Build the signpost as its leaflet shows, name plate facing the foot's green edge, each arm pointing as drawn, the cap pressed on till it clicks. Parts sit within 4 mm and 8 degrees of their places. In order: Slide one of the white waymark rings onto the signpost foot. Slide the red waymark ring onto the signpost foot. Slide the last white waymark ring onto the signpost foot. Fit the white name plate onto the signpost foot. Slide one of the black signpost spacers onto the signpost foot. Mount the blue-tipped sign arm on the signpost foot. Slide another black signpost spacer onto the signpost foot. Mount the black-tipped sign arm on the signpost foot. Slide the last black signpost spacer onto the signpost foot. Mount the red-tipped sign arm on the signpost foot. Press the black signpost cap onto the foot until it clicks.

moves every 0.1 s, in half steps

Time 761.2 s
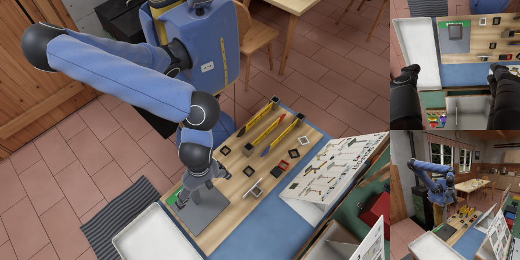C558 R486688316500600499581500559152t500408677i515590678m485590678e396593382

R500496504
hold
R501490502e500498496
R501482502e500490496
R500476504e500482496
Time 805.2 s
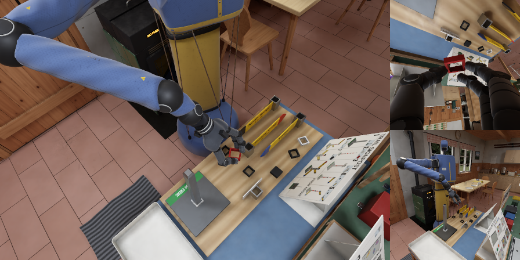C558 R515700352555582486540488591029t500472677i515530678m485516676e365591390

R446460478501522502500t500505498i500490497m500502500
R431452472500528500500t500503499i500492498m500504501e463478523
R421444466500534500500t500504499m500503501e460476527
R413446464500538500500t500505499i500491498e461478529
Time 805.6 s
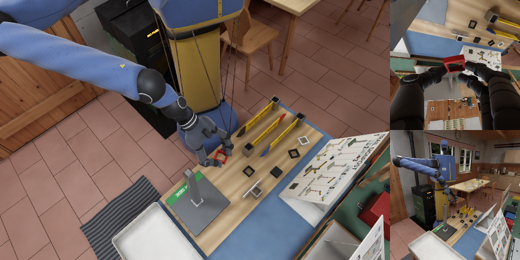C558 R502690345552582475558488581031t500471677i515530678m485518676e354586398

R412454462500538500500t500507498i500490497m500499500
R411464461501538502500t500508498i500489497
R410476459501536502500t500509498m500497499
R425490464498528501500t500510497i500488497e481496515
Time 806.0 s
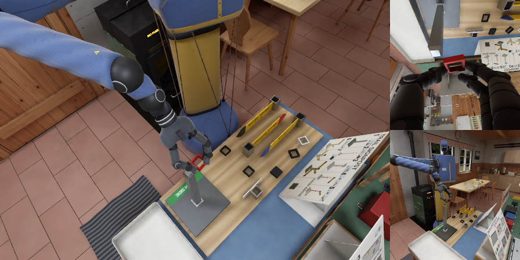C558 R480680335541582461580487558030t500471677i515530678m485517677e342584406

R445502476498520501500e497502502
R471504489501512502500t500507498i500489497e504502495
Rt500504499i500491498m500503501
Ri500493498
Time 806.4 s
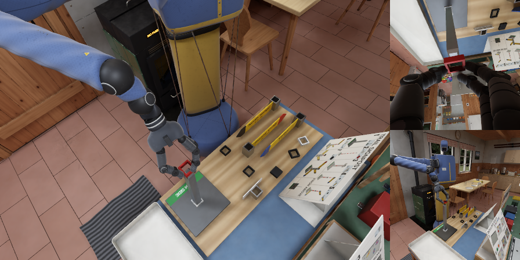C558 R472681331537582457585487550029t500472677i515530678m485516676e340584409

R499498503498500501500t500504499
R499498503
hold
hold
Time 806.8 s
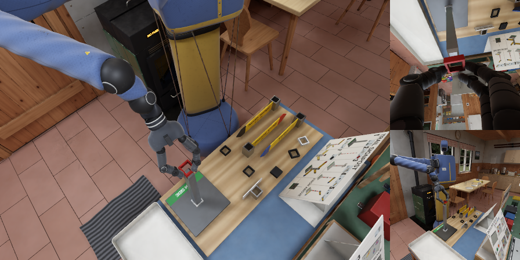C558 R472681331537582456586488550031t500471677i515531678m485519677e340584409

hold
R499500503
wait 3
R499518498506500499500
R497538495510500497500
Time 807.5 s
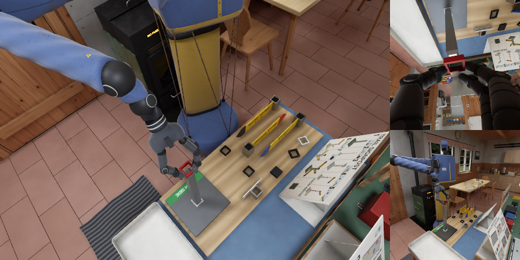C558 R472682331537583458586487550031t500471677i515531678m485519677e340584408

R497540495506500499500
R497534499
R497540504
R497552504e520522482
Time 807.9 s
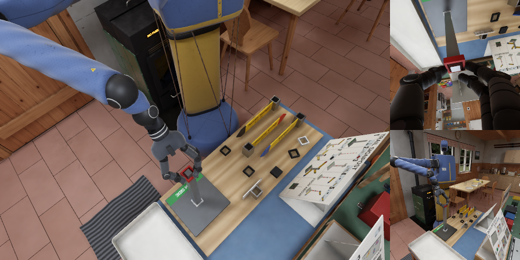C558 R472693330537584461585485550031t500471677i515531678m485519677e342589407

R499570503e521532481
R498588501e525538479
R497596502
R497594502499500498500i500492498
